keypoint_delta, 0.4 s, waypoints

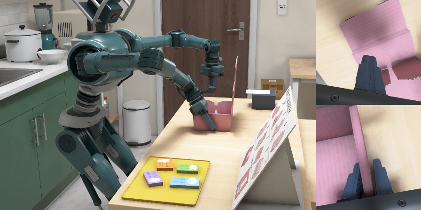R 215 584 1741, 52 83 -19, -20 -10 -97, 18. L 249 508 2054, 1 100 -1, 67 -1 -75, 0. Base. Camera 609, -1 27 96, 100 2 0

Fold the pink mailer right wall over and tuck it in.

R500519502504497493502496494 L508512532495500498505500505 B501499500
